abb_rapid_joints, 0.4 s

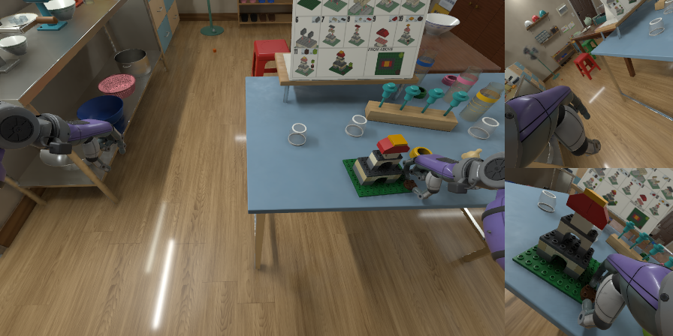R joints 35 38 12 87 49 -66 -19, 508 -427 770, 1 3 -100, 99 12 2, 15, tips 17 25 107, 17 67 108, 6 45 64, -10 43 56. L joints 49 59 -19 101 59 -63 5, 531 340 859, 0 0 -100, -97 26 0, 27, tips 14 -18 124, 15 -76 125, 7 -43 74, -10 -41 66. Torso joints 406. Base. Head 0 52. Camera 170 0 1279, 62 0 -79, 0 -100 0
T_ROB_R: MoveAbsJ [34.6,37.6,11.9,87.3,49.3,-65.8,-19.3], vmax, fine, tool0;
T_ROB_R: g_MoveTo 15.2;
T_ROB_R: Set_thumb [17.2,25.5,107.1];
T_ROB_R: Set_index [17.2,66.8,107.9];
T_ROB_R: Set_middle [6.3,44.6,63.7];
T_ROB_R: Set_ring [-10.1,43.2,56.4];
T_ROB_L: MoveAbsJ [48.6,58.7,-18.7,101.4,59.1,-62.6,5.1], vmax, fine, tool0;
T_ROB_L: g_MoveTo 26.7;
T_ROB_L: Set_thumb [14.4,-17.8,124.3];
T_ROB_L: Set_index [15.0,-75.7,125.1];
T_ROB_L: Set_middle [6.5,-43.3,74.3];
T_ROB_L: Set_ring [-9.8,-40.7,65.6];
Set_torso [406.0];
Set_base [0.0,0.0,0.0];
Set_head [-0.1,51.9];

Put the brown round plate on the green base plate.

T_ROB_R: MoveAbsJ [34.5,37.2,11.6,86.1,49.2,-64.8,-20.1], vmax, fine, tool0;
T_ROB_R: g_MoveTo 0.4;
T_ROB_R: Set_thumb [17.6,39.5,101.0];
T_ROB_R: Set_index [19.7,52.8,101.0];
T_ROB_R: Set_middle [6.3,44.6,63.6];
T_ROB_R: Set_ring [-10.0,42.8,56.6];
T_ROB_L: MoveAbsJ [48.8,58.5,-18.8,101.3,58.9,-62.8,5.1], vmax, fine, tool0;
T_ROB_L: g_MoveTo 26.8;
T_ROB_L: Set_thumb [14.5,-17.4,124.3];
T_ROB_L: Set_index [15.0,-75.8,124.9];
T_ROB_L: Set_middle [6.5,-43.3,74.4];
T_ROB_L: Set_ring [-9.9,-41.0,65.5];
Set_base [-0.1,0.2,0.0];
